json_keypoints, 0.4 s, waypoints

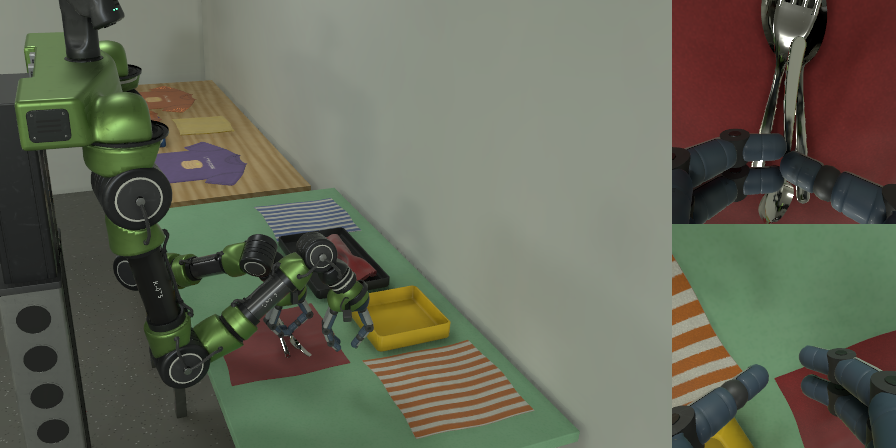R 508 -192 102, 0 0 -100, -96 28 0, 22, tips 0 -20 145, 12 19 147, -12 19 147. L 426 -21 32, 0 -3 -100, 99 13 0, 0, tips 0 6 128, 12 -7 130, -12 -7 130. Base. Camera 19 -1424 1014, 31 85 -43, 94 -33 3
{"right": {"points": [508.5, -192.0, 222.5, 528.2, -197.6, 102.4, 488.3, -185.9, 102.5], "thumb": [0.0, -19.6, 145.1], "index": [11.5, 19.1, 146.5], "middle": [-11.5, 19.0, 146.7]}, "left": {"points": [425.5, -17.5, 151.6, 436.0, -20.2, 31.7, 416.1, -22.7, 31.7], "thumb": [0.0, 6.5, 128.4], "index": [11.5, -7.2, 130.3], "middle": [-11.5, -6.6, 130.0]}, "base": [0.0, 0.0, 0.000]}

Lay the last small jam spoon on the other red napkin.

{"right": {"points": [508.5, -191.8, 222.5, 528.2, -197.4, 102.5, 488.4, -185.6, 102.6], "thumb": [0.0, -19.7, 145.1], "index": [11.5, 19.3, 146.1], "middle": [-11.5, 18.8, 146.7]}, "left": {"points": [425.4, -20.0, 142.5, 435.5, -20.8, 22.5, 415.7, -23.3, 22.5], "thumb": [0.0, 1.5, 124.5], "index": [11.5, -4.9, 129.9], "middle": [-11.5, -4.1, 128.6]}, "base": [0.0, 0.1, 0.000]}
